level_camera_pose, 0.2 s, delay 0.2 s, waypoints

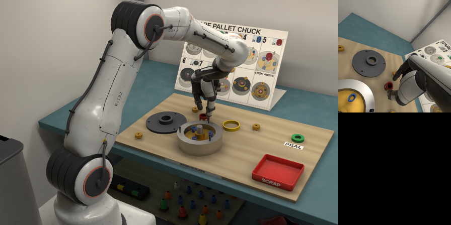R 84 714 1297, 0 100 0, -46 0 89, 19, tips 22 38 176, 22 95 178, 9 62 105, -14 57 94, -30 55 85. Base. Camera 776, -3 49 87, 100 6 0
R521678574500600500454500589019t500500500i500500500m500500500r500500500l500500500 B500500500

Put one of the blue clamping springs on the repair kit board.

R518665563500600500442500581009t500505500i500493500m500500501l501500500
